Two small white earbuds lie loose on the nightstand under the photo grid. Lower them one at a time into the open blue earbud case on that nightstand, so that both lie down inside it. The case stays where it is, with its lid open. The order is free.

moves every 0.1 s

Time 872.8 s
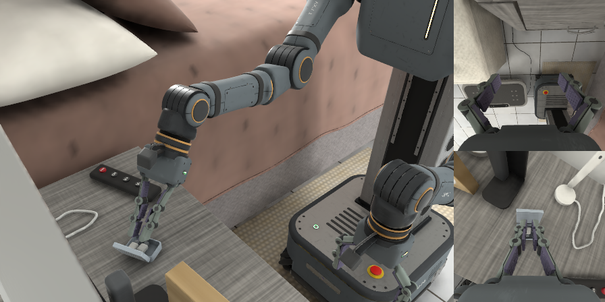C538 R463639373465576445409486539009e536607466 L562662359494600495435500576106e624636410

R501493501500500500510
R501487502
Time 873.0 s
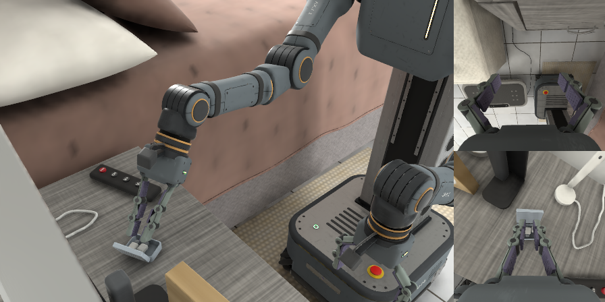C538 R464639373465576445409487539018e536607466 L562662359494600495435500576106e624636410

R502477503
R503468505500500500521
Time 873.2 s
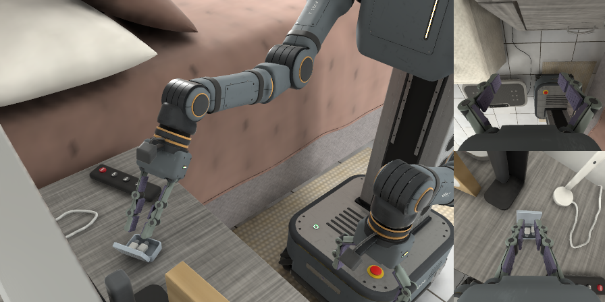C538 R464635373465576445409486539021e536607465 L562662359494600495435500576106e624636410

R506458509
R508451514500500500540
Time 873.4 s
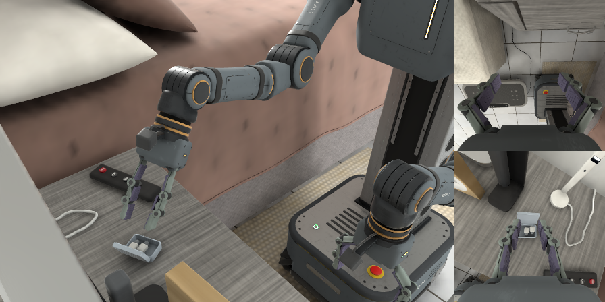C538 R464629374465576445409486539042e536607465 L562662359494600495435500576106e624636410

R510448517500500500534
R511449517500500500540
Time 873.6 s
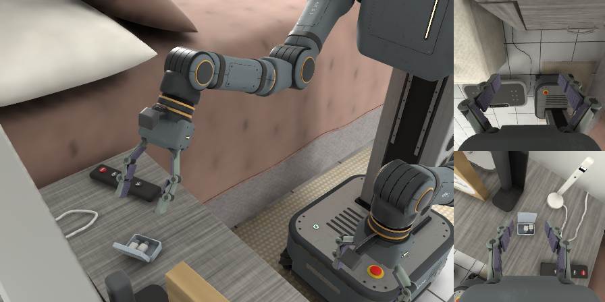C538 R466621377465576445409486539070e537607465 L562662359494600495435500576106e624636410

R509457515500500500540
R507467511500500500529
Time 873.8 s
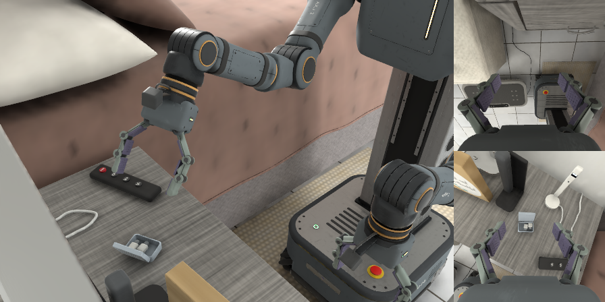C538 R467614379465576445409486539097e537607465 L562662359494600495435500576106e624636410

R504480508
R503489504
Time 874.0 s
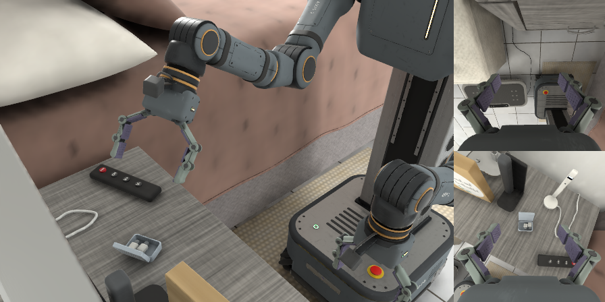C538 R468611380465576445409486539106e537606464 L562662359494600495435500576106e624636410

hold
hold
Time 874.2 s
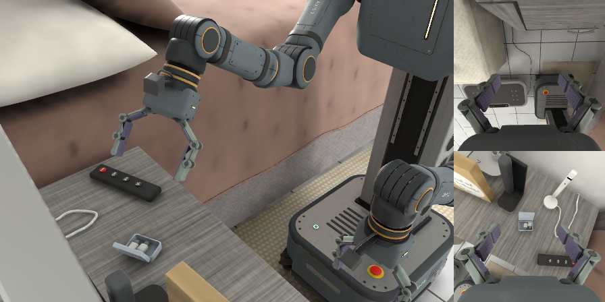C538 R468611380465576445409486539105e537606464 L562662359494600495435500576106e624636410

hold
hold
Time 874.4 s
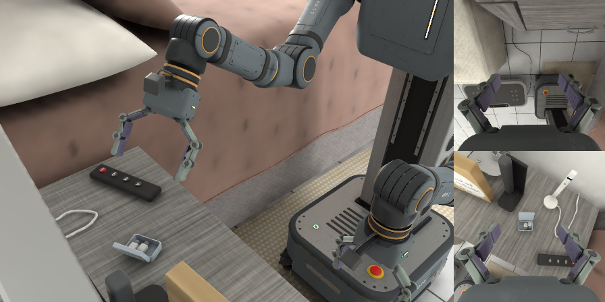C538 R468611380465576445409486539105e537606464 L562662359494600495435500576106e624636410

hold
hold
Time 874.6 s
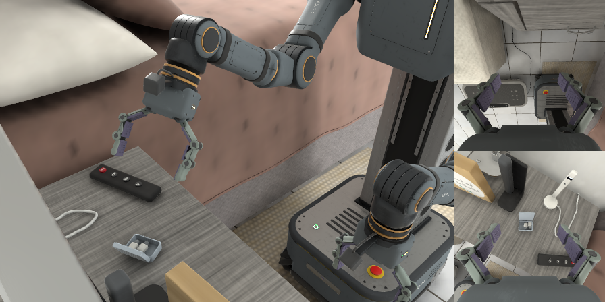C538 R468611380465576445409486539105e537606464 L562662359494600495435500576106e624636410

hold
hold
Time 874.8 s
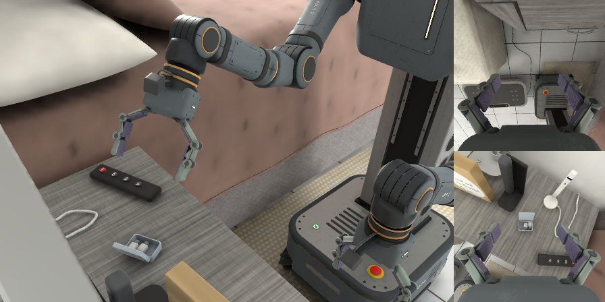C538 R468611380465576445409486539105e537606464 L562662359494600495435500576106e624636410

hold
hold
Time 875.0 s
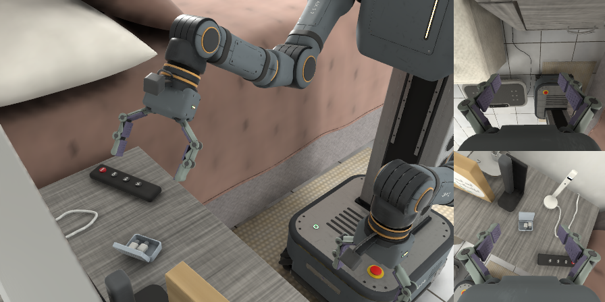C538 R468611380465576445409486539105e537606464 L562662359494600495435500576106e624636410

done
